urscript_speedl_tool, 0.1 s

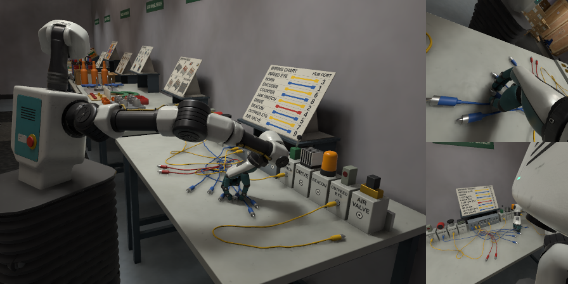R 93 507 1029, 0 100 0, -98 0 19, 23, tips 16 28 124, 24 66 125, 6 67 126, -10 40 66, -22 39 60. Base. Camera 522, 1 29 96, 100 -3 0

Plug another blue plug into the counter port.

speedl(in_tool([-0.037, -0.001, 0.001, 0.00, 0.00, 0.00]), a=5)
rq_move(193)
set_thumb([0.000, 0.000, 0.000])
set_index([0.000, 0.000, 0.000])
set_middle([0.000, 0.000, 0.000])
set_ring([0.000, 0.000, 0.000])
set_little([0.000, 0.000, 0.000])
set_base([0.000, 0.000, 0.00])
